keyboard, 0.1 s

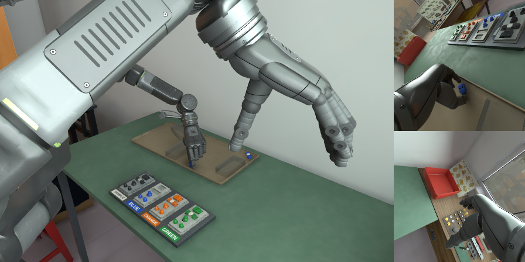R 100 189 333, 0 100 0, 99 0 -14, 96, tips 15 -12 123, 21 106 124, 4 106 125, -13 107 122, -28 104 102. L -41 640 1017, 1 100 -4, -25 4 97, 22, tips 15 -21 124, 15 -73 125, 7 -43 74, -10 -40 66, -21 -39 60. Base. Camera 661, -1 45 89, 100 3 0

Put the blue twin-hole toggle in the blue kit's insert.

L> x2 thumb 0 -3 0 index 0 3 0
